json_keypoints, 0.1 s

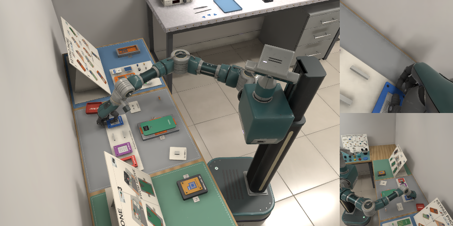R 727 -75 7, 0 1 -100, 95 31 1, 4, tips 18 33 105, 19 61 106, 6 44 68, -10 40 60, -21 40 54. Base. Camera 462 798 1094, -2 -65 -76, -100 3 1
{"arm": {"points": [726.4, -75.9, 127.1, 715.3, -78.8, 7.0, 738.5, -71.3, 7.2], "thumb": [17.7, 33.1, 105.2], "index": [18.6, 61.5, 106.4], "middle": [6.4, 43.7, 67.7], "ring": [-9.8, 40.2, 60.0], "little": [-21.1, 39.5, 54.2]}, "base": [0.0, 0.0, 0.000]}

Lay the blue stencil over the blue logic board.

{"arm": {"points": [726.4, -75.7, 126.1, 717.3, -78.0, 6.1, 736.3, -71.8, 6.2], "thumb": [17.6, 37.7, 103.8], "index": [18.6, 56.4, 105.2], "middle": [6.4, 43.7, 64.7], "ring": [-9.9, 40.8, 58.2], "little": [-21.1, 40.5, 52.3]}, "base": [0.0, -0.2, 0.000]}
